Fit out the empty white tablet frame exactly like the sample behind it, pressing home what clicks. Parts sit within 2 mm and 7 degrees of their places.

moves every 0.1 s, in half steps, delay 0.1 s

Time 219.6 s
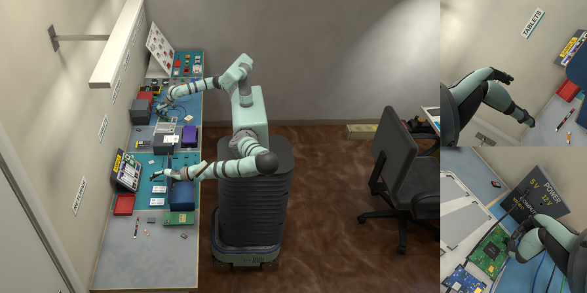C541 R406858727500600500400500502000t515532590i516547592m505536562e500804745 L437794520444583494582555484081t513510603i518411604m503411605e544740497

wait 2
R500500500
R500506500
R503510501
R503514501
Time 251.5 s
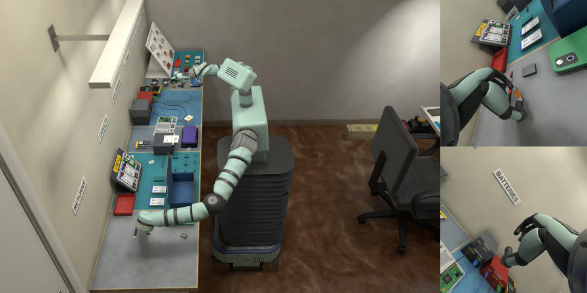C541 R432795719444583505418445482019t514517591i514561592m506537562e538794754 L413854505500600500554500416021t514484591i514439592m505463553e494799496

L500480503
L501458508
L502442521500494500500
L502434536500486500500
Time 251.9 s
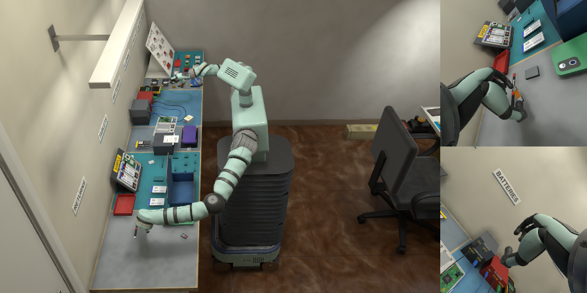C541 R432795719444583505418445482019t514517591i514561592m506537562e538794754 L413849507500600500555500416021t514484591i514439592m505462553e495795494

L500428549500480500500
L497426559500476500500
L497428567500474500500e507452490
L498430569502474501500e499454494
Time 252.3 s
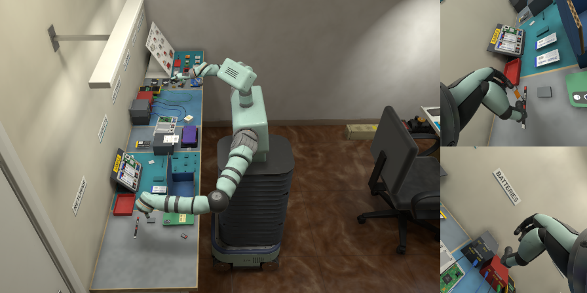C541 R432795719444583505418445482019t514517591i514561592m506537562e538794754 L412833518500600499568499426021t514484591i514439592m505462553e498785491

L497432567502476501500
L498434562500480500500
L499440553500484500500
L500450542502488501500
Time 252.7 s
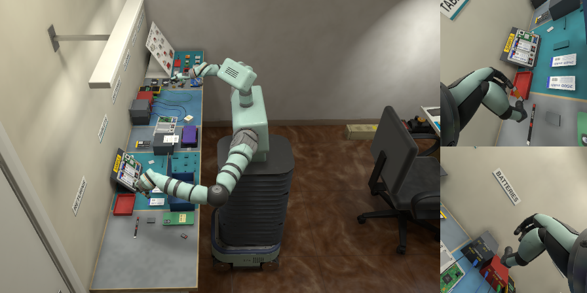C541 R432795719444583505418445482019t514517591i514561592m506537562e538794754 L411819532500600498579499439021t514484591i514439592m505462553e496778491

L501470523
hold
hold
L501498498
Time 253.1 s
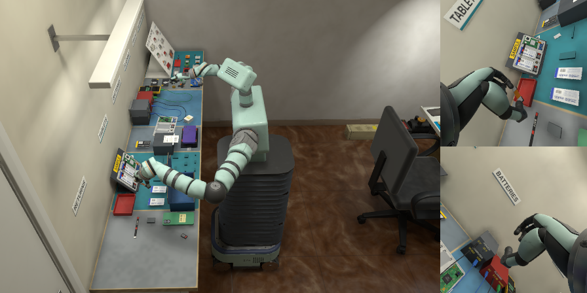C541 R432795719444583505418445482019t514517591i514561592m506537562e538794754 L411814537499600499581500442021t514484591i514439592m505462553e495776492

B500499499
B500493494
B500482485
B500470474
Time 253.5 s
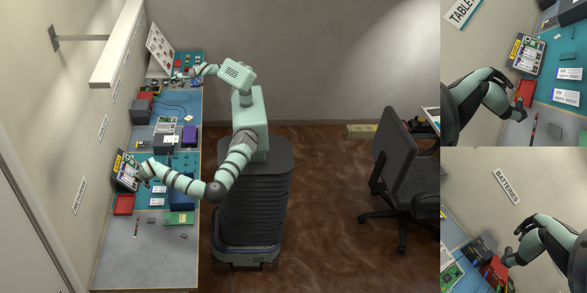C541 R434794721444583506418446483019t514517591i514561592m506537562e541794757 L410815539499600500581500441021t514484591i514439592m505462553e492776496

B500459464
B500450456
B500442450
L504496500500498500500 B500438446
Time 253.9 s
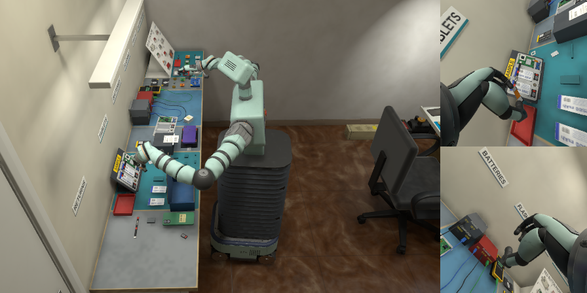C541 R446795754445583512416445493019t514517591i514561592m506537562e560794777 L401814576499600499573500432021t514484591i514439592m505462553e477776526

B499438445
B499440447
B499444451
B499451457
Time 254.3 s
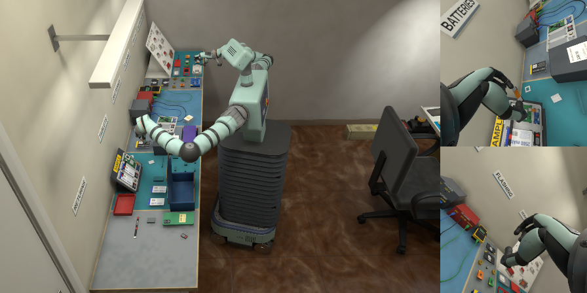C541 R471795795448583521417445507019t514517591i514561592m506537562e586794799 L397814628499600499561500421021t514484591i514439592m505462553e463776563

B500460465
B500471474
B500483485
hold
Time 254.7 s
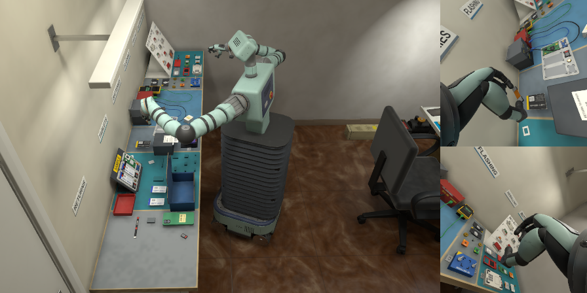C541 R489796818450583526418445516019t514517591i514561592m506537562e600794809 L399814658499600499553500415021t514484591i514439592m505462553e459776584

hold
hold
hold
hold
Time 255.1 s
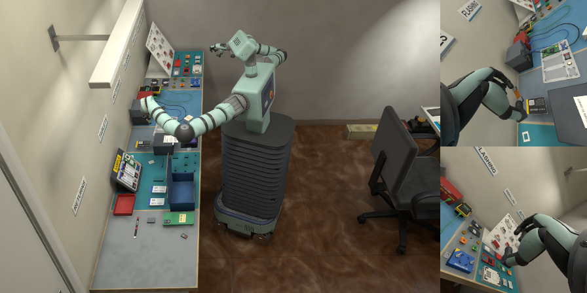C541 R489795817450583527418445515019t514517591i514561592m506537562e600794808 L398815657499600500553500415021t514484591i514439592m505462553e459776584

hold
hold
hold
hold
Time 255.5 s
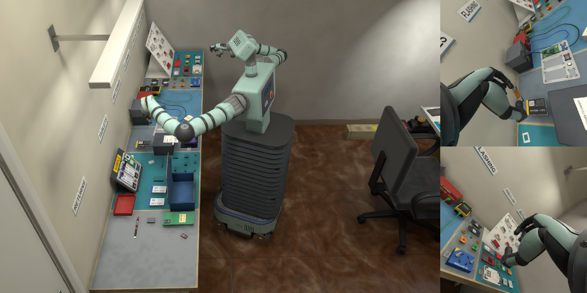C541 R489795818450583526418445516019t514517591i514561592m506537562e600794808 L398814658499600499553500415021t514484591i514439592m505462553e459776584

L509514523500494500500
L518530551500488500500
L524540569500482500500
L528544578500476502500
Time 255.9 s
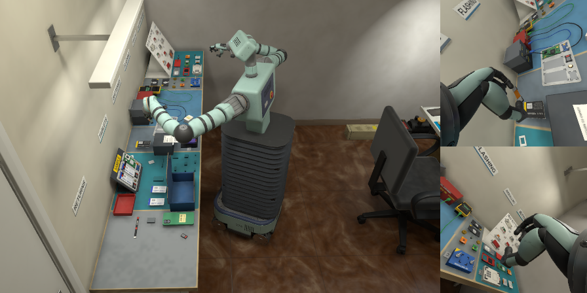C541 R489795817450583526418445516019t514517591i514561592m506537562e600794808 L400818663499600499557500418021t514484591i514439592m505462553e457778586

L530544580502472502500
L530544580502470500500
L530544580502468500500
L530544580500468502500
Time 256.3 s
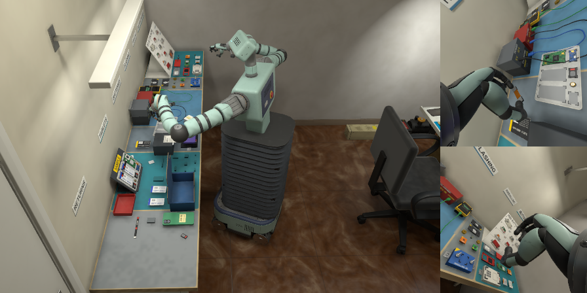C541 R489795818450583526418445516019t514517591i514561592m506537562e600794808 L406829681499600499572500431021t514484591i514439592m505462553e450786596

L532544581500468502500
L532546581502466500500
L532546579502464500500
L531546576500464502500
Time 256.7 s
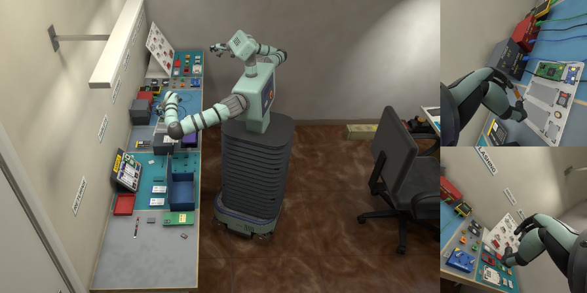C541 R489795818450583526418445516019t514517591i514561592m506537562e600794808 L413841702499600499589500454021t514484591i514439592m505462553e444799620

L531546574500466502500
L529546572500466500500
L526544559500470500500
L521538545500476500500
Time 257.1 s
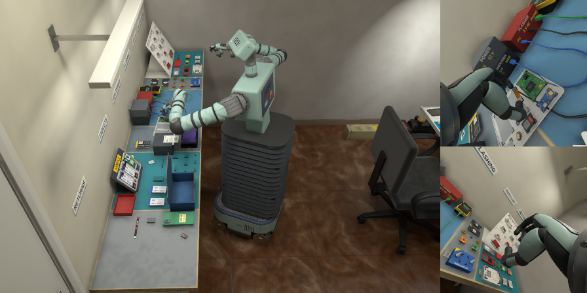C541 R489795818450583526418445516019t514517591i514561592m506537562e600794808 L419852719499600498598500479021t514484591i514439592m505462553e446808641

L515528526502486500500
L510518510502494500500
L505510503
L502506500
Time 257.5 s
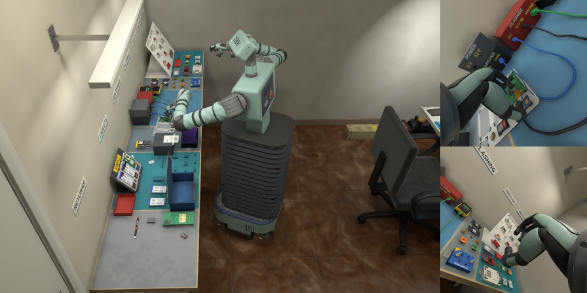C541 R489795818450583526418445516019t514517591i514561592m506537562e600794808 L422858724499600498599500488021t514484591i514439592m505462553e448811647

hold
L502498498
L502498498
hold
hold
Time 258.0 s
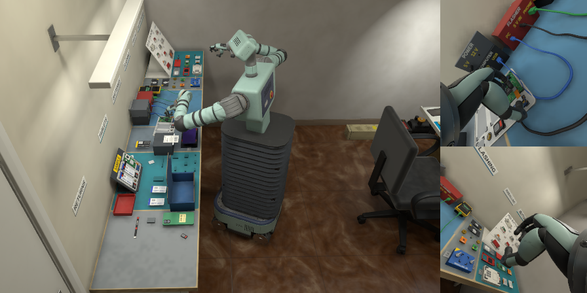C541 R489795818450583526418445516019t514517591i514561592m506537562e600794808 L422859725499600498599500488021t514484591i514439592m505462553e448811647

hold
hold
hold
L501496496
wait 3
L501498494500496500500
L500498492502494500500
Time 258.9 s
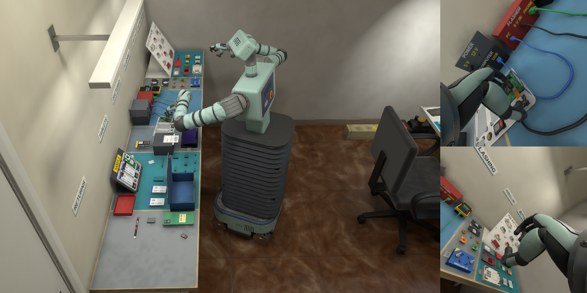C541 R489795818450583526418445516019t514517591i514561592m506537562e600794808 L422859724499600498599500490021t514484591i514439592m505462553e448811647

L501500494
L501502496
L500502498
hold
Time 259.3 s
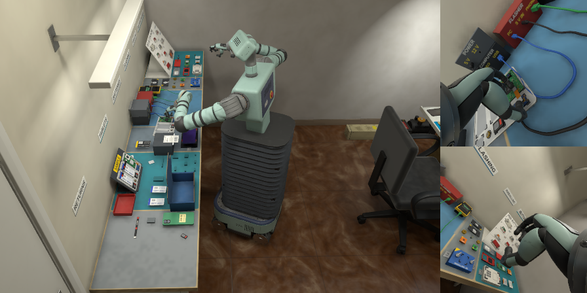C541 R489795818450583526418445516019t514517591i514561592m506537562e600794808 L422860724499600499600501491021t514484591i514439592m505462553e448812647

L502500498
hold
hold
Lt499496499i502508497m500500499
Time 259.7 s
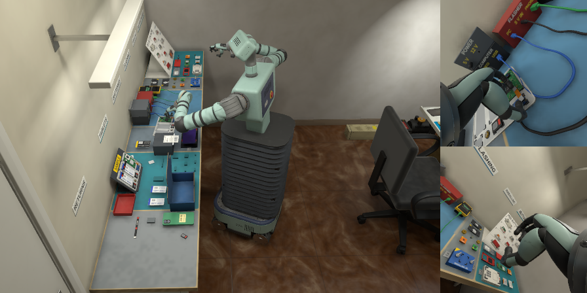C541 R489795818450583526418445516019t514517591i514561592m506537562e600794808 L422860724499600499600501491020t514484591i514440592m505462553e448812647

L500496498
L500494498
L502492500
hold
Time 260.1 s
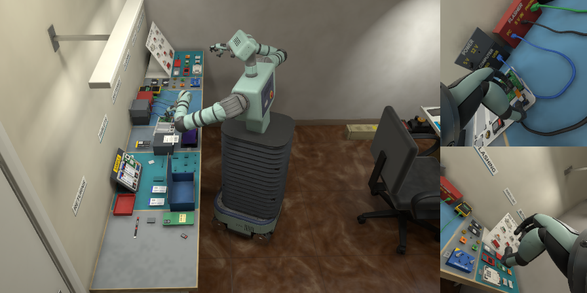C541 R489795818450583526418445516019t514517591i514561592m506537562e600794808 L422860724499600499600501491020t513484591i515440592m505462552e448812647

L502498498
hold
hold
L500498498
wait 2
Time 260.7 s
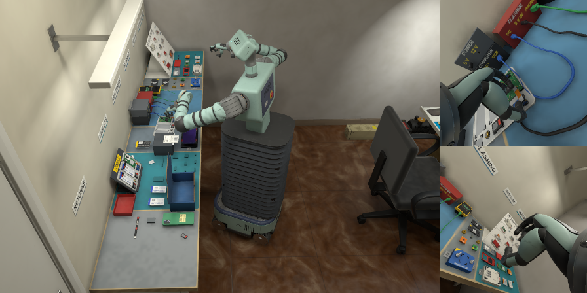C541 R489795818450583526418445516019t514517591i514561592m506537562e600794808 L422860724499600499600501491020t513484591i515440592m505462552e449812647

L501496496500506500500
L501498496500510500500
hold
L501500496
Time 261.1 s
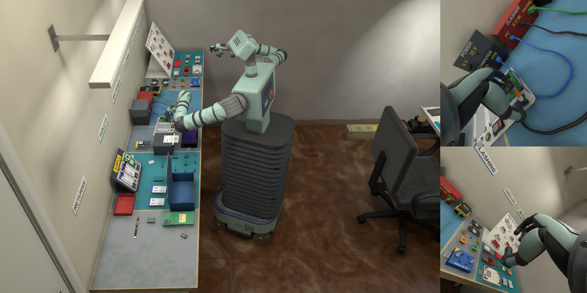C541 R489795818450583526418445516019t514517591i514561592m506537562e600794808 L422860724499600498599501487020t513484591i515440592m505462552e448812646

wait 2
L500496498
hold
Lt501496499i500505498
L500498498t500499500i500502500
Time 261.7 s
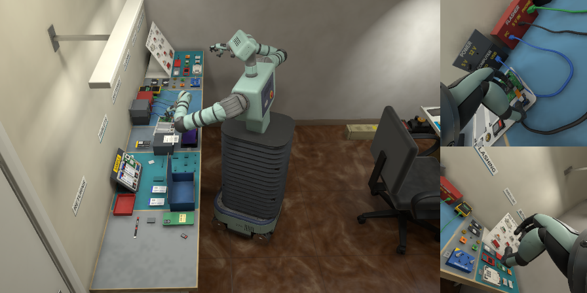C541 R489795818450583526418445516019t514517591i514561592m506537562e600794808 L422860724499600498599501487020t513484592i515440592m505462552e448812646

L500500498t500501500i500499500
Li500498500
Lt499502500i500497500
Li500496500m500501504
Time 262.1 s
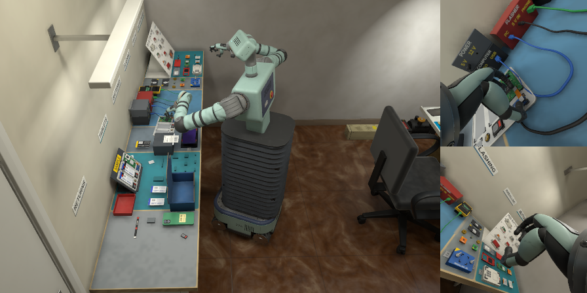C541 R489795818450583526418445516019t514517591i514561592m506537562e600794808 L422861724499600498599501487022t513485592i514439592m505462552e448812646

L503494497t500501499i499497500m500501505
L503490497t501500499m500500505
L500488498m500500505
L500490498m500500505
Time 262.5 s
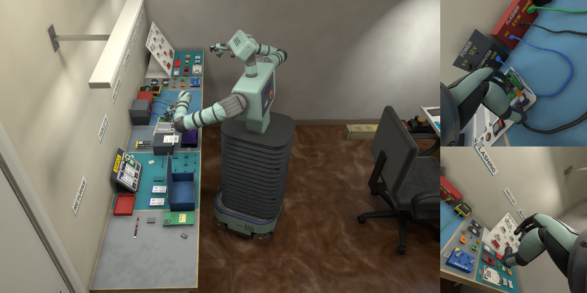C541 R489795818450583526418445516019t514517591i514561592m506537562e600794808 L422860724499600499599501487024t513486591i514436592m505463557e448812646

L500492498
hold
Lm500500501
hold
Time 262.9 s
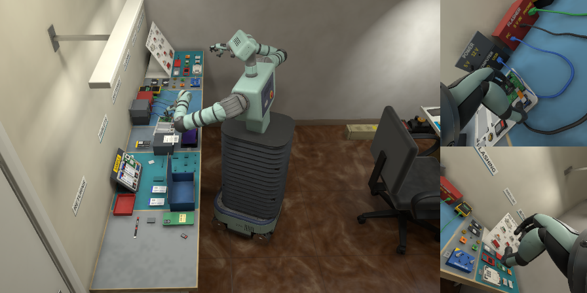C541 R489795818450583526418445516019t514517591i514561592m506537562e600794808 L422859724499600499599501487024t514486591i514436592m505463562e448811646

hold
Lt500494500i500506500
Lt501489500i501511500
Lt500495499i500503499
Lt501489496i502511495m500500498
Lt500502500i501504500m500500501
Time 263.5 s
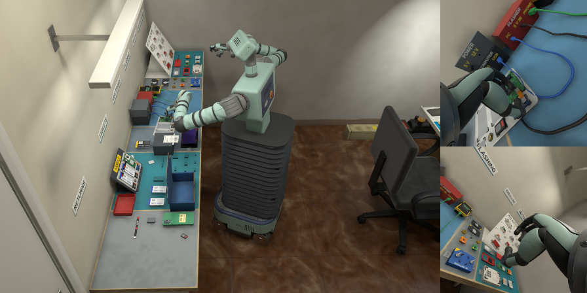C541 R489795818450583526418445516019t514517591i514561592m506537562e600794808 L422859724499600499599501487011t514477590i514444590m505463562e448811646

Lt500501501i500503501m500500501
Lt500501501
Lt501498501
Lt501496498i501505498m500500499
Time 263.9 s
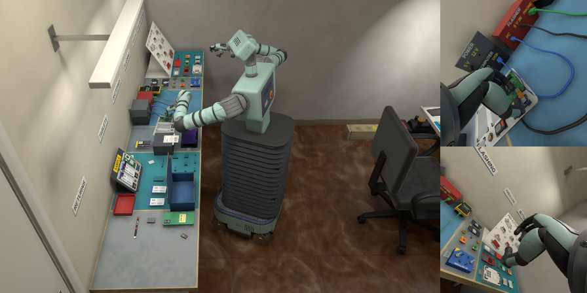C541 R489795818450583526418445516019t514517591i514561592m506537562e600794808 L422859724499600499599501487009t514477590i515447591m505464563e448811646

Lt501487494i502513493m500500498
L504500499t500498500i500501500m499500500
L505504503502500500500t500502502i499495503m500500501
L505506505504500499500
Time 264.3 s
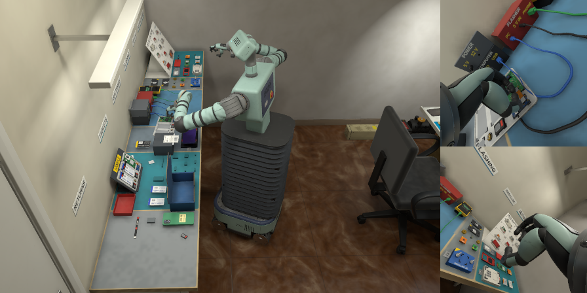C541 R489795818450583526418445516019t514517591i514561592m506537562e600794808 L423859724499600499599501487002t515471589i515451590m505464562e448812646

L504510501
L502512498i500498500
L501512496
L501516496t500501501
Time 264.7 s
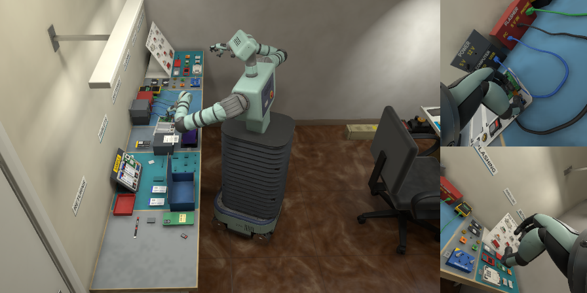C541 R489795818450583526418445516019t514517591i514561592m506537562e600794808 L423861725499600501599501487006t515474590i515447590m505464562e449813646

L500520498
L500524498i499499502
L500528498i499498502
L499530496t500497501i500502501m500500499
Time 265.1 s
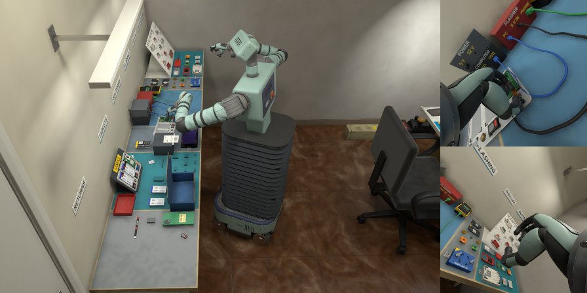C541 R490795817450582526418445516019t514517591i514561592m506537562e600794808 L423861725499600501599501487006t514474588i515447589m505464562e449813647

Lt501493499i501506499m500500497
L498530498t502489497i502510497
Lt502488497i502511497m500500497
L501520496t502493499i501507499m500500497
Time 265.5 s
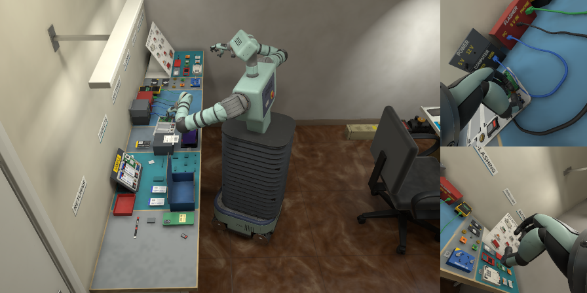C541 R490795818450583526418445516019t514517591i514561592m506537562e600794808 L423862725499600501599502487000t515466584i517453585m505463559e449813647

L503508497t501498502i500503502e498496500
L503496497t500502503i499501503m500500497
L503488497t500504504i499499504
L503480495t500505503i499497503m500500497
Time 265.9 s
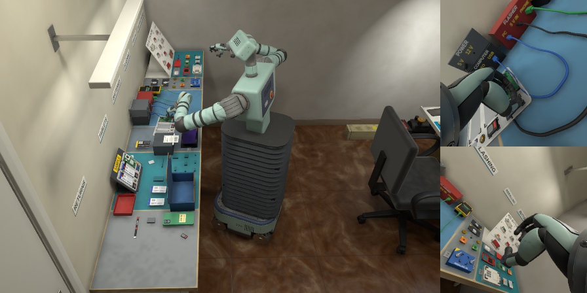C541 R489795818450583526418446516019t514517591i514561592m506537562e600794808 L423862725500600500599500487000t515466587i516454588m506463556e448812646

L503472495t500505502i499496502
L503472495t499507502i499494502m500500505
L502476492
L499484494
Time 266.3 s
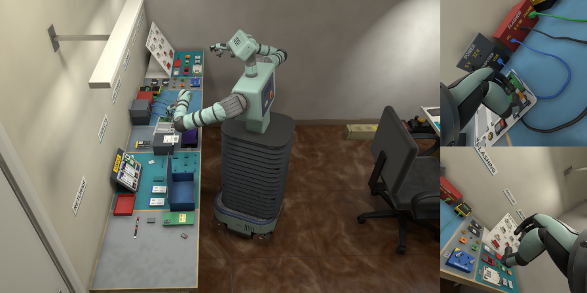C541 R489795818450583526418445516019t514517591i514561592m506537562e600794808 L423856724500600500599500487004t515473590i515448591m506464559e447811645

Lm500500504
hold
hold
L501494496
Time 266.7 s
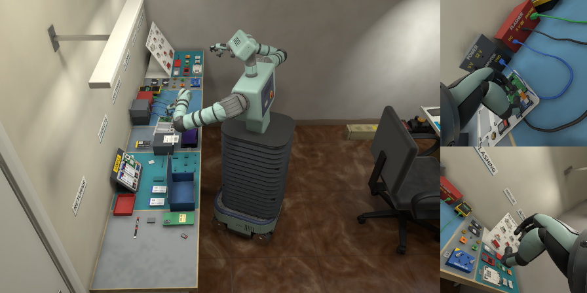C541 R489795818450583526418445516019t514517591i514561592m506537562e600794808 L423856724500600500599500487006t514474590i515447591m506464562e447810645

L501492496
L500492498
hold
hold
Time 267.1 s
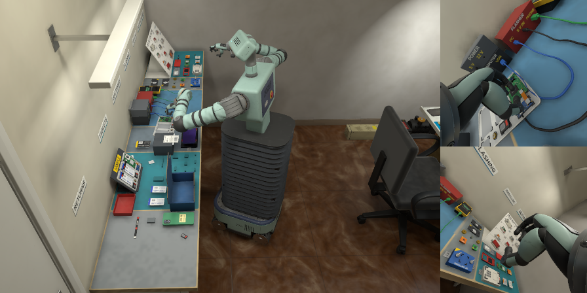C541 R489795818450583526418445516019t514517591i514561592m506537562e600794808 L423855724500600500599500487006t514474590i515447591m506464562e447810645

hold
L502500498
L502516500
L500530502
L500528500
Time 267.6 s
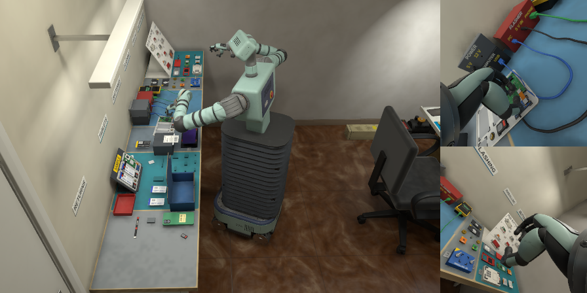C541 R489795818450583526418445516019t514517591i514561592m506537562e600794808 L423859725500600500599500487006t514474590i515447591m506464562e448811646

L502520498
L502514498500500500500
L502512498
L500516498
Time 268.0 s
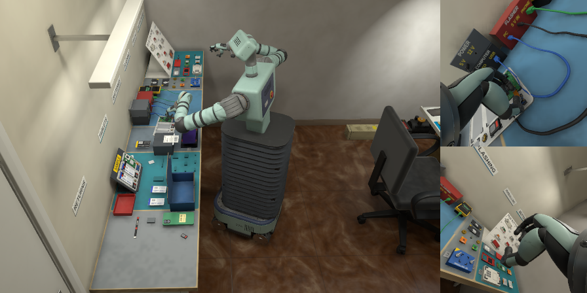C541 R489795818450583526418445516019t514517591i514561592m506537562e600794808 L423861725499600500599501487006t514474589i515446590m506464562e449813646

L500520498i500500502
L500526498t501501502
L500530498
hold
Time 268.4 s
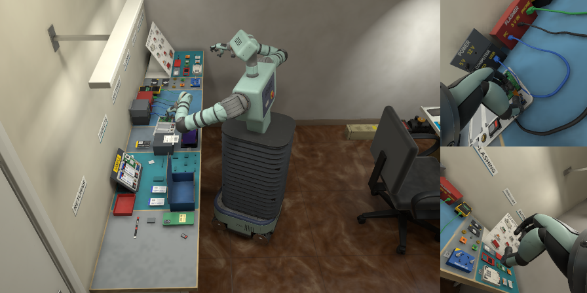C541 R490795817450582526418445516019t514517591i514561592m506537562e600794808 L423861725499600501599501487006t514474589i515447590m506464562e449813646

Lt501501504i499500504
hold
Lt502502504
Li499500505
Lt502502505
Li499499505
hold
Li499498505
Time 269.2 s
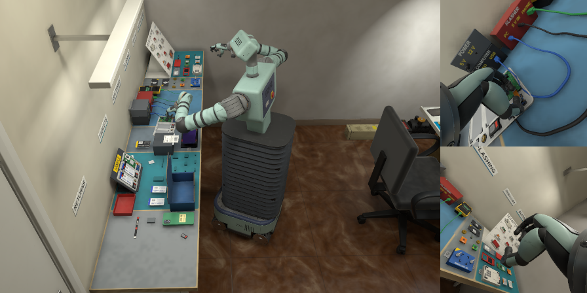C541 R490795817450582526418445516019t514517591i514561592m506537562e600794808 L422861725499600501599502487006t514474590i515447591m506464562e449813646

hold
L503522497t503502505
L503512497
L500502498
L502494498i499497504
L503486497
